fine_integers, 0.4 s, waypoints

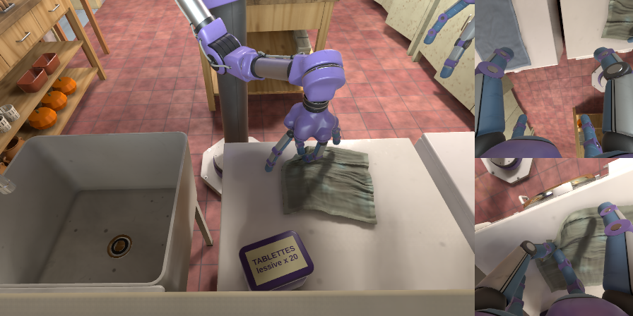R 661 -158 40, 0 0 -100, 99 -15 0, 1, tips 0 -10 178, 116 0 177, 0 11 178, -115 0 177. L 789 221 288, 10 10 -99, 2 -99 -10, 195, tips 0 110 179, 110 0 179, 0 -110 179, -110 0 179. Camera 994 -575 643, -55 32 -77, 54 84 -4
66090,-15843,4005,23805,20446,-8,150,0,-1036,17826,11645,3,17666,24,1074,17831,-11495,-5,17693,78939,22110,28847,-30347,-218,-1565,19540,0,10978,17882,10986,0,17877,0,-10985,17878,-10986,-1,17877

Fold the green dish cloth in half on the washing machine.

68150,-18007,7534,26522,16763,-20,0,0,311,17007,11586,3,17700,-9,-1031,16492,-11567,-5,17695,78947,22106,28851,-30344,-217,-1565,19540,0,10979,17881,10987,0,17877,0,-10987,17877,-10987,-1,17877
